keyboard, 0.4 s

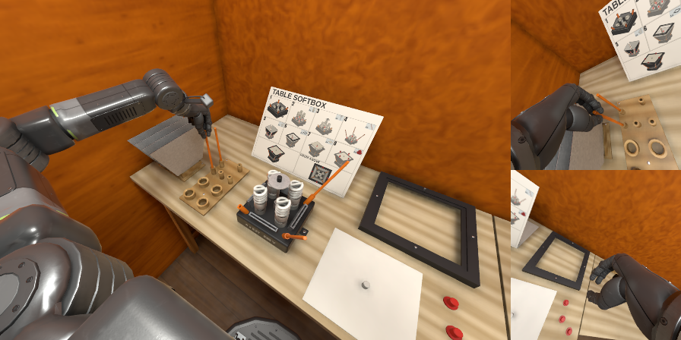R 439 254 145, 0 100 0, 72 0 70, 20, tips 15 29 124, 24 64 125, 6 64 125, -10 40 66, -21 40 59. L -180 391 566, 0 100 0, -27 0 -96, 0, tips 15 -42 125, 24 -56 126, 6 -51 125, -10 -41 61, -21 -40 55. Base. Head 30 43. Camera 1396, -1 71 71, 100 2 0

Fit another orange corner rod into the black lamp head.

L> d12 r72 w5 k3 q3 j1
